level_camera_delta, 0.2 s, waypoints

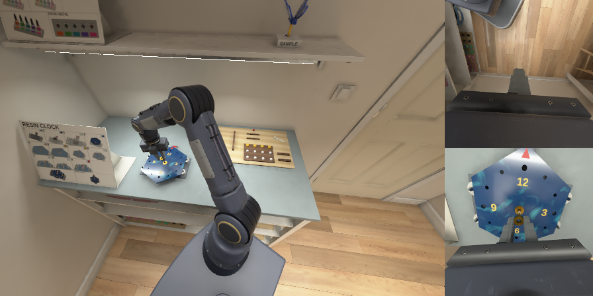R -308 595 460, 0 100 0, 100 0 8, 18. L -386 435 -267, 0 100 1, -13 0 -99, 0. Base. Head -54 49. Camera 686, 0 75 66, 100 0 0

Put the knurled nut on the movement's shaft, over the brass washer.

R502510503500500500483 L500500500500500500500 B500500500 E501500
